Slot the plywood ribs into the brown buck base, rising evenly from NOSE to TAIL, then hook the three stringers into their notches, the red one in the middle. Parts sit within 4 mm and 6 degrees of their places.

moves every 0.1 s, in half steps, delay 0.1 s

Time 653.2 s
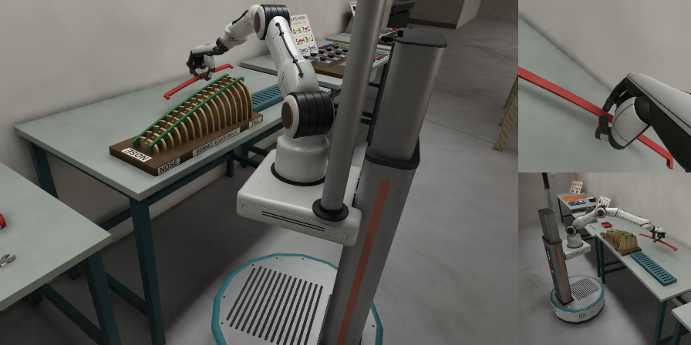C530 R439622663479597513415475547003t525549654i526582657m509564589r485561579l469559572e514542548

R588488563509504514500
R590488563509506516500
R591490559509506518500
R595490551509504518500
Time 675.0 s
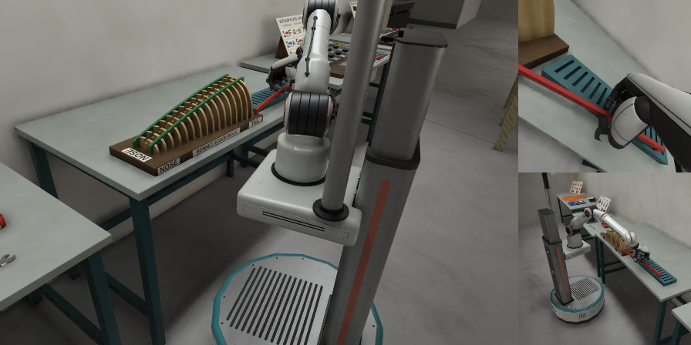C530 R532632654500600500413500549005t525547655i526586657m509562605r486557593l470556585e548533545

Rt500502500i501494500
Rt500503500i501494499
Rt500504500i501494499
Rt500499500i500498500
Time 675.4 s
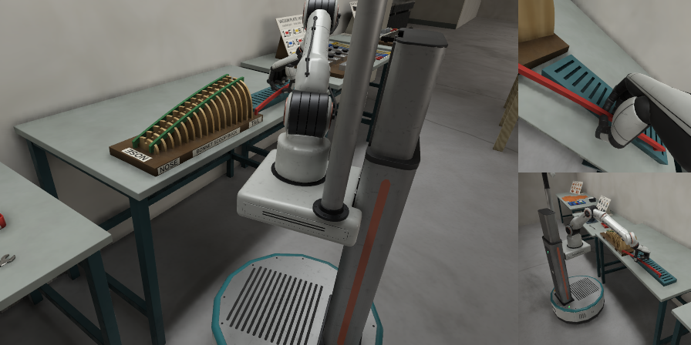C530 R532632654500600500413500549000t525550655i526580657m509562605r486557593l470556585e548533545

Rt500501499i500498499m500500499l500500499
Rt500504497i500496497m500500496r500501497l500500497
Rt501506497i501495497m500500495r500500496l501500496
Ri501495497m500500495r500500496l501501496
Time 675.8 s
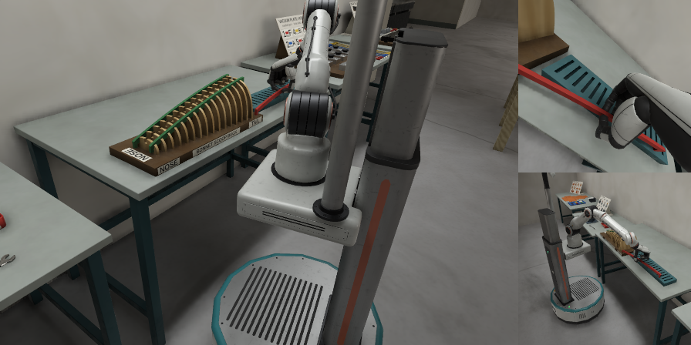C530 R532632654501600500413500549000t524550654i526578657m509562603r486557592l470556583e548533545

Rt501506498i501494497m500500495r499500496l501501496
Rm500500496r499500496l501501497
Rm500500496r500501496l500501497
Rm500500496r500501496l500501497
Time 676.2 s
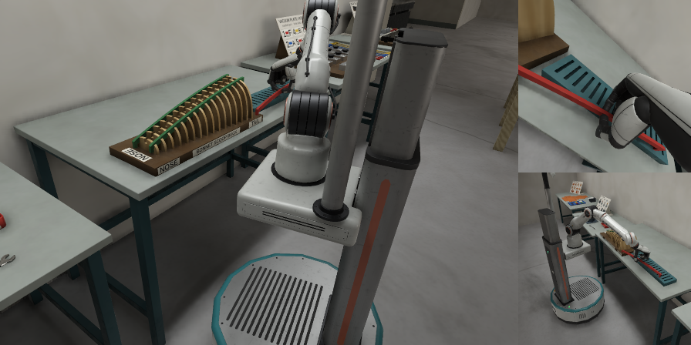C530 R532632654500600500413500549000t525551654i526577656m509562597r486557587l470557578e548533545

hold
Rm500500496r500501496l500501497
hold
Rm500501497r500501497l500501497
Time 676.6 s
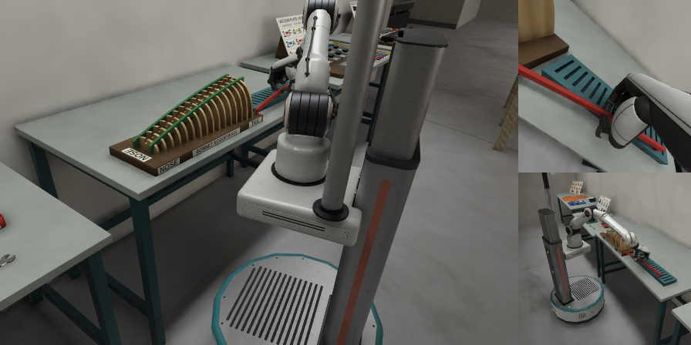C530 R532632654501600500413500549000t525551654i526577656m509562592r486558582l469558575e548533545

Rm500502498r499502498
hold
hold
R500490498
R500482498
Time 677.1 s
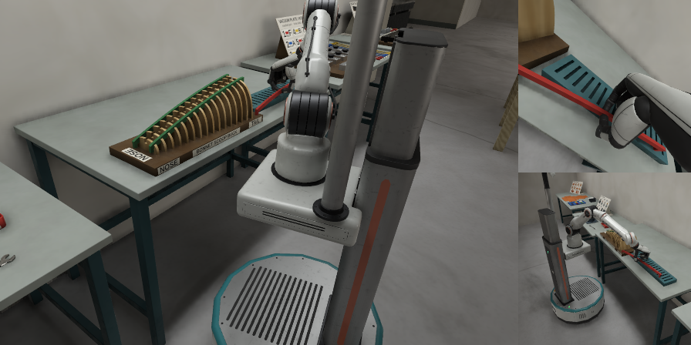C530 R532632654501600500413500549000t525551654i526577656m509564590r486560580l469559572e548533545

R500472500
R498468500
R498460498500500498500
R496452498
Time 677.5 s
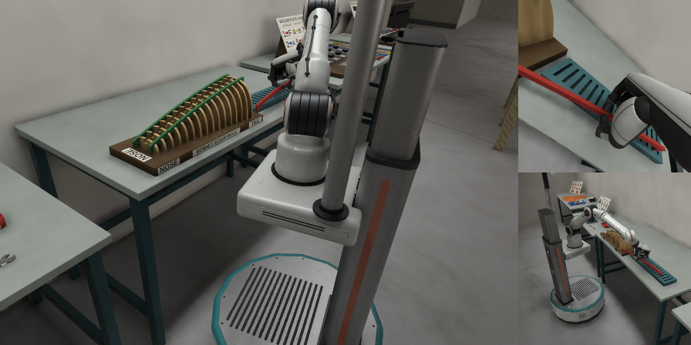C530 R532627654500600501413500549000t525551654i526577656m509564590r486560580l469559572e548532544

R496442500
R496434500500502500500
R496422500502502500500
R494412500
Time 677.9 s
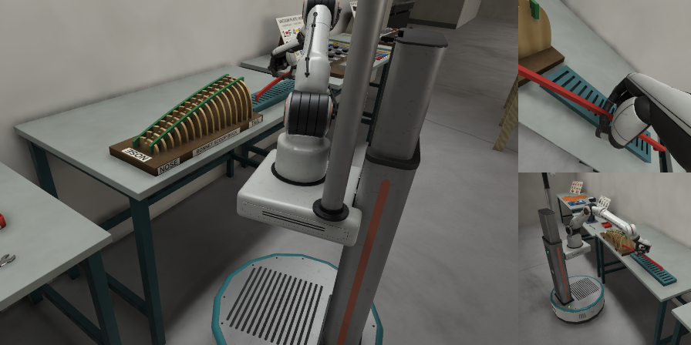C530 R531615654501600501413501550000t525551654i526577656m509564590r486560580l469559572e547529542

R494408498
R490410495500500500500
R481420483502502500500
R468434470
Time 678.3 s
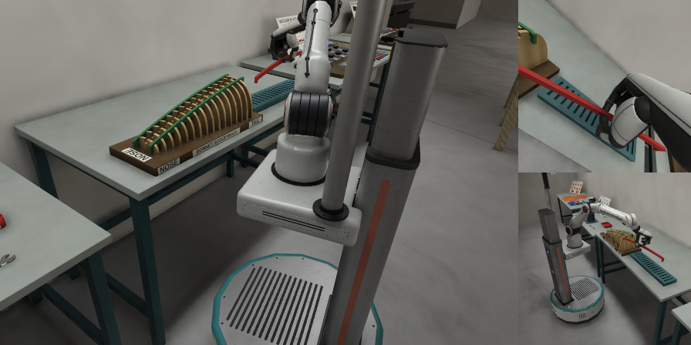C530 R530595654501600502413500550000t525551654i526577656m509564590r486560580l469559572e546525538

R455450454
R447468443502500498500
R438482431
R432488426502502500500
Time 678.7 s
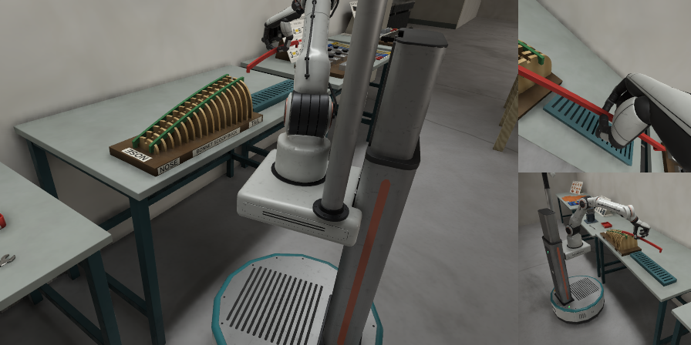C530 R521585645502600504414500551000t525551654i526577656m509564590r486560580l469559572e542515527

R430492422
R427490418502502500500
R429490420
R427490420500500500500
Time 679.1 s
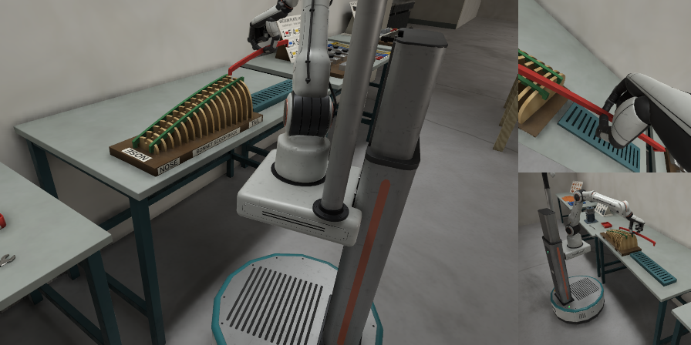C530 R506583628503600506415499552000t525551654i526577656m509564590r486560580l469559572e537505509

R427492420502500500500
R427494418
R431498420502502500500
R431502418504502498500
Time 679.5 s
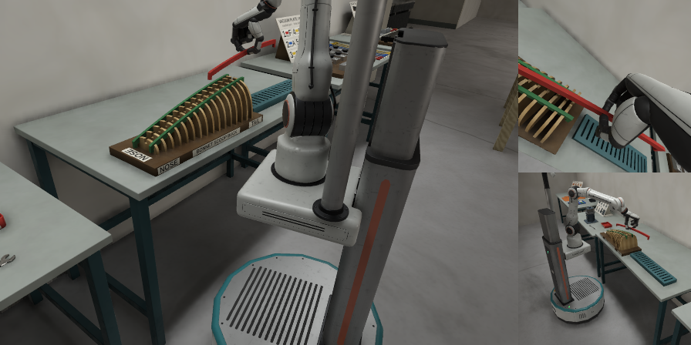C530 R490581611503600508415499553000t525551654i526577656m509564590r486560580l469559572e535500492

R431504416504502498500
R431508416504504500500
R433512418506504500500
R435514417508502500500
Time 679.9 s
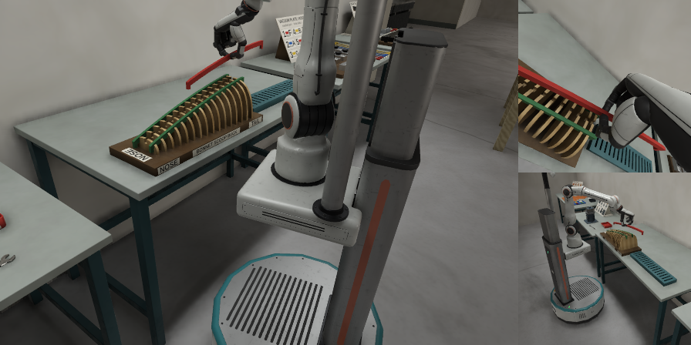C530 R475583592506599511417498556000t525551654i526577656m509564590r486560580l469559572e537498476

R435516415506502500500
R435518417506504500500
R440516425506504500500
R446516429504504500500
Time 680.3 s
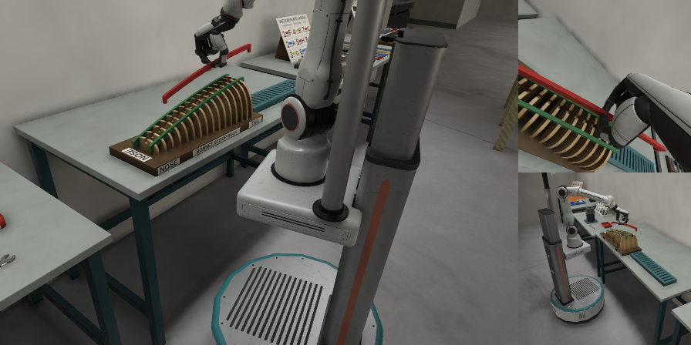C530 R459588572508598518419496558000t525551654i526577656m509564590r486560580l469559572e545499465

R455522438504502500500
R463526452504502502500
R476534465
R489536479
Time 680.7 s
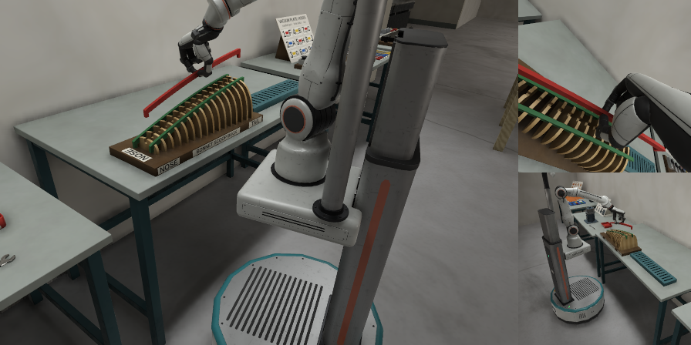C530 R451592561510597522420494560000t525551654i526577656m509564590r486560580l469559572e548499466

R497532488500500500500
R500526492
R500522496
R502520498
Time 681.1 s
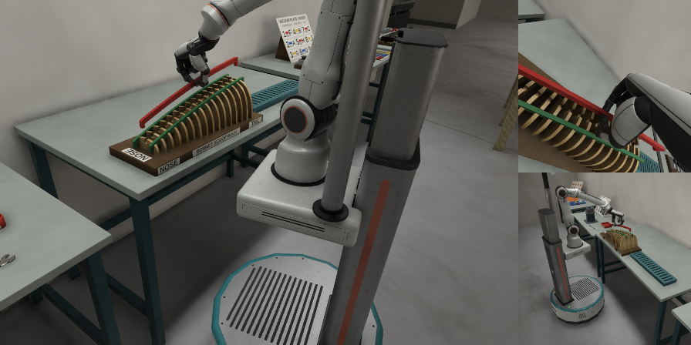C530 R449599558510597522420494560000t525551654i526577656m509564590r486560580l469559572e547499467

R500516500
R500512500
hold
R502502500
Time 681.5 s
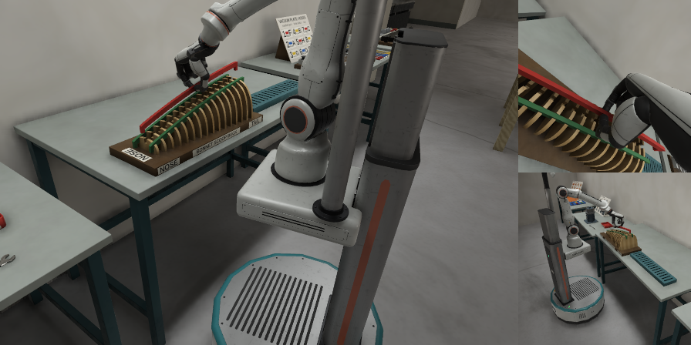C530 R449603557510597522420494560000t525551654i526577656m509564590r486560580l469559572e546499468

hold
hold
R500500500
hold
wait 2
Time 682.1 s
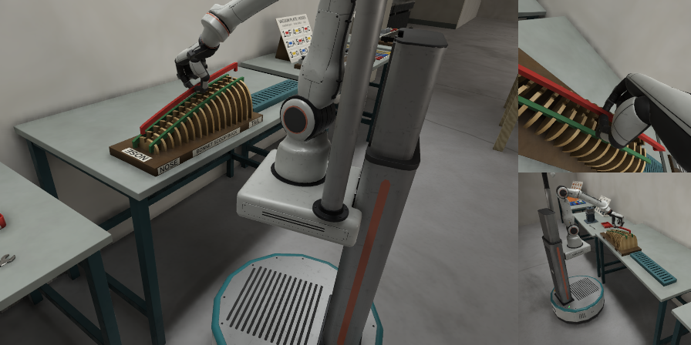C530 R449604558510597522420494560000t525551654i526577656m509564590r486560580l469559572e546499468

hold
hold
R502500502
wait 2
R502498500
hold
R502500500
R500504498500502500500
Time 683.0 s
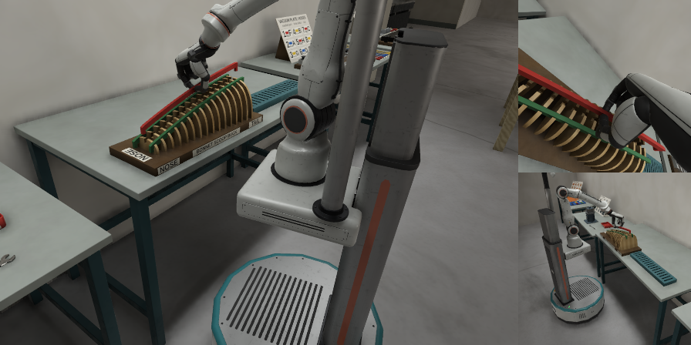C530 R450604558510597522420494560000t525551654i526577656m509564590r486560580l469559572e546499468

R500508496
R500510496
R502510496
R500508496
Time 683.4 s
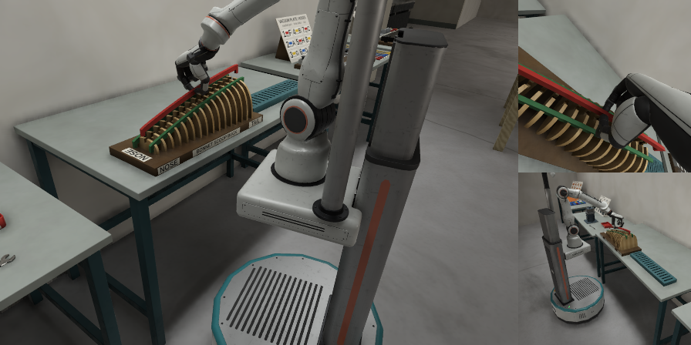C530 R450606557510597522421494561000t525551654i526577656m509564590r486560580l469559572e545499469

R500508498
R500510498
R500510498
R500510498
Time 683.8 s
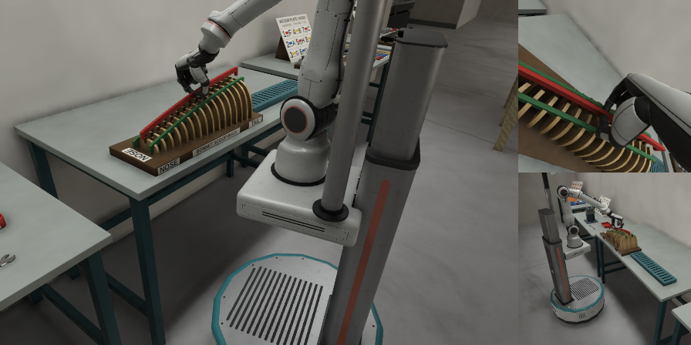C530 R449608557510597522421494561000t525551654i526577656m509564590r486560580l469559572e545499469

R502510498
R502510498
R500510498
R500510498
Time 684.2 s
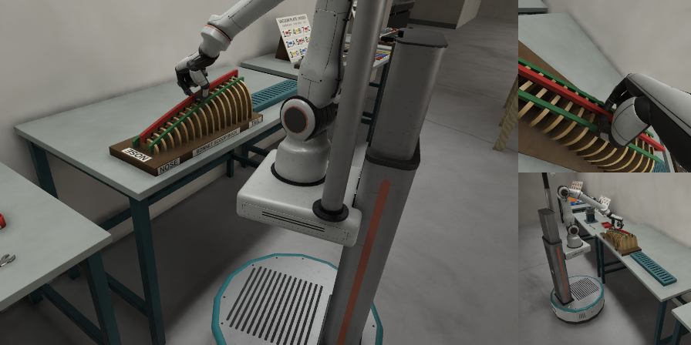C530 R450610556510597522421494561000t525551654i526577656m509564590r486560580l469559572e544499470

R500506500
R500504502
R498502502
R498502502
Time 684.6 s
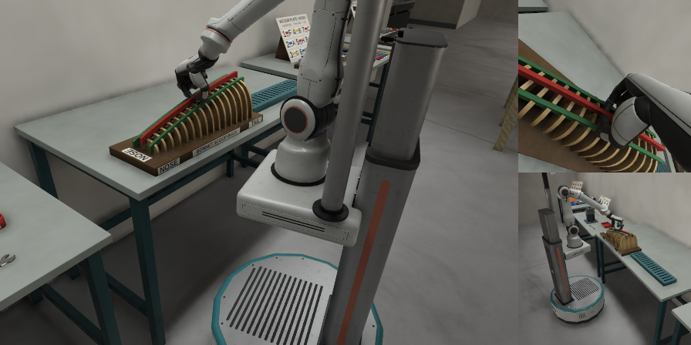C530 R449612556510597522421494561000t525551654i526577656m509564590r486560580l469559572e543498471

R498502502
R498500502
R498500502
R500500500
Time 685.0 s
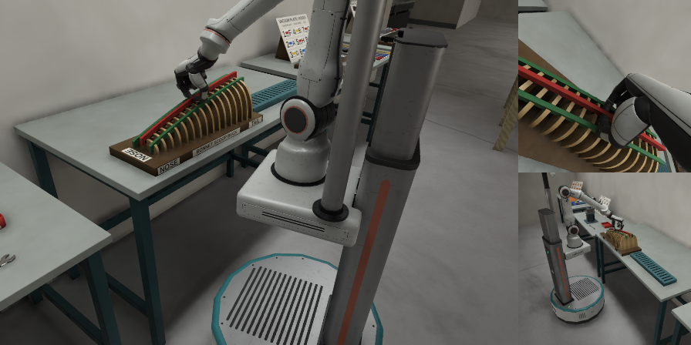C530 R449612557510597522421494561000t525551654i526577656m509564590r486560580l469559572e542498471

R504500498
R504500498
R504500498
R504502498
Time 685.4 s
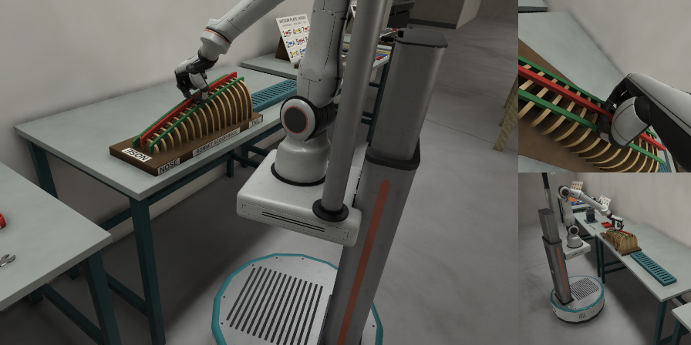C530 R449613556510597522421494561000t525551654i526578657m509564590r486560580l469559572e542498471

hold
R504502500
R502502502
R500502504
R500502502
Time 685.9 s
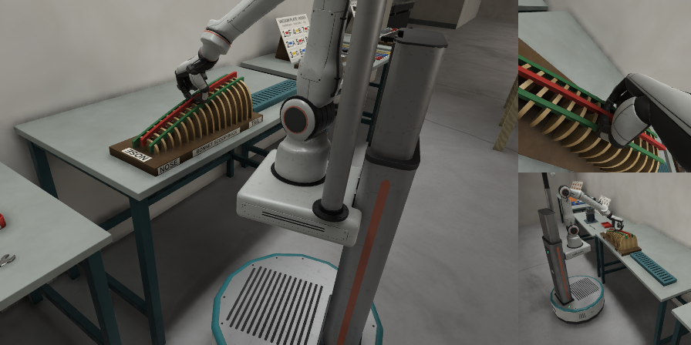C530 R449613557510597522421494561000t525551654i526578657m509564590r486560580l469559572e542498472

hold
hold
R502502500
hold
